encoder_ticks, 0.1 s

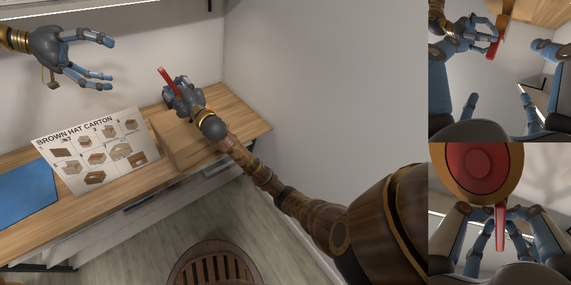R joints 37 28 -70 130 -7 -52 -37, 730 38 387, 91 42 0, -39 84 39, 24, tips 0 -22 176, 21 6 176, 5 21 176, -19 -4 176. L joints 63 83 -68 91 134 -72 -81, 727 239 508, 14 -89 -43, 41 45 -79, 155, tips 0 88 179, 88 0 179, 0 -87 179, -87 0 179. Torso joints 320. Base. Camera 110 -11 778, 61 -12 -78, -18 -98 0
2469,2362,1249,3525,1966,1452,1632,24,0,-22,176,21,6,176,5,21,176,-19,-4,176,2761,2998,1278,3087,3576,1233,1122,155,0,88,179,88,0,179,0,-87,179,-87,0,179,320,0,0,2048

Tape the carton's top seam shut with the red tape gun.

2436,2356,1253,3525,1935,1438,1652,9,4,2,160,-6,-18,157,-18,-8,156,8,17,157,2764,2967,1307,3063,3616,1227,1099,156,0,88,179,88,0,179,0,-87,179,-87,0,180,320,0,0,2048
